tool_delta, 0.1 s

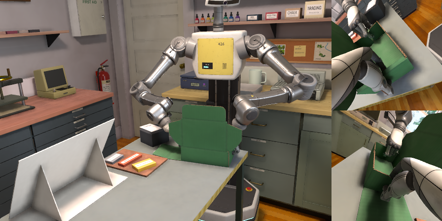R 71 607 1323, 28 96 -8, 72 -27 -64, 0, tips 19 44 122, 19 60 124, 7 49 68, -11 47 60. L 266 605 1224, 12 99 -9, 91 -15 -39, 2, tips 17 -33 123, 21 -53 118, 7 -51 69, -11 -47 59. Base. Camera 637, -1 30 96, 100 5 0

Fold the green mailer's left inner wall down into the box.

R502499505500500500500t501512496i502488494m500500500r500501500 L504500508504504498498t504468484i502512492m500502500r500501502 B500500500
